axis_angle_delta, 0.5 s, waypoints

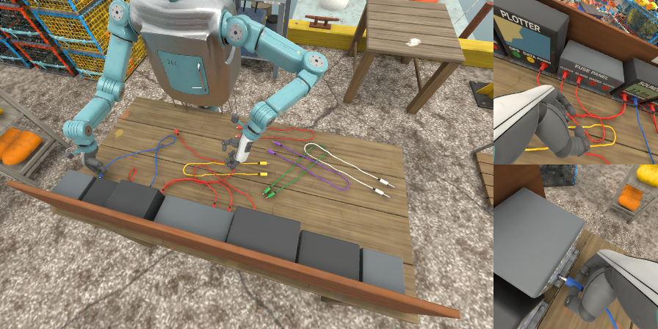R 604 -222 856, 28 54 -79, 0 -83 -56, 2, tips 18 35 106, 18 57 108, 7 46 62. L 453 280 981, -1 -83 -56, -74 -37 56, 14, tips 17 -26 106, 17 -68 108, 7 -43 74. Base. Camera 864 506 1672, -49 -16 -86, -27 96 -3

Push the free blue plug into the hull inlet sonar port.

right position: 1.7 0.2 0.0; rotation: 0.05 -0.79 -0.62 2.9; gripper: 0.0; thumb: 0.2 1.8 -1.0; index: 0.4 -1.9 -1.4; middle: 0.0 0.0 -0.1
left position: 0.0 0.0 0.0; gripper: 1.5; thumb: 0.0 0.0 0.0; index: 0.0 0.0 0.0; middle: 0.0 0.0 0.0
